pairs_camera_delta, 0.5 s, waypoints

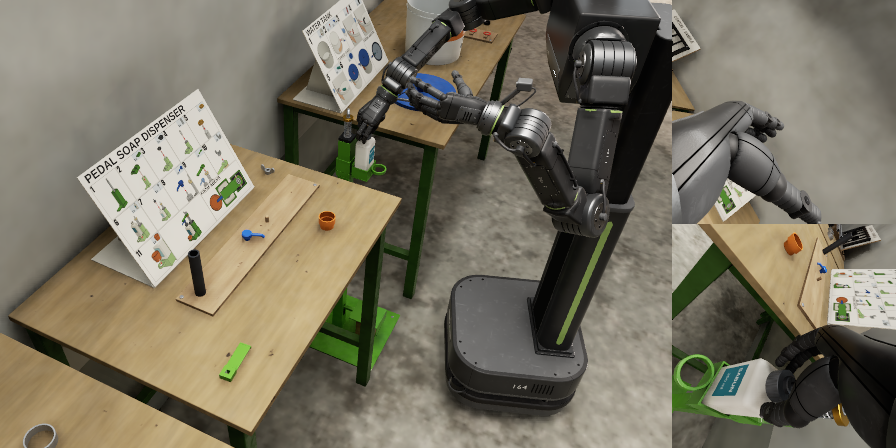R 93 -261 1835, -24 58 78, -61 54 -58, 40, tips 12 13 104, 20 66 105, 5 66 105, -8 34 53, -18 33 47. L 186 -274 1188, -45 -71 54, 88 -25 40, 81, tips 13 10 103, 18 -89 104, 3 -89 105, -11 -90 102, -24 -88 86. Base. Camera 1934, 3 -74 -67

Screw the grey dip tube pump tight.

R: position x=-3 y=-4 z=+1 rotation rx=+0.6 ry=-33.9 rz=-30.0 thumb thumb_x=+1 thumb_y=+0 thumb_z=+0 index index_x=+0 index_y=+0 index_z=+0 ring ring_x=+0 ring_y=+0 ring_z=+2 little little_x=+0 little_y=+0 little_z=+2 | L: position x=+0 y=+1 z=+0 | base forward=+0 left=+0 turn_left=+0.0
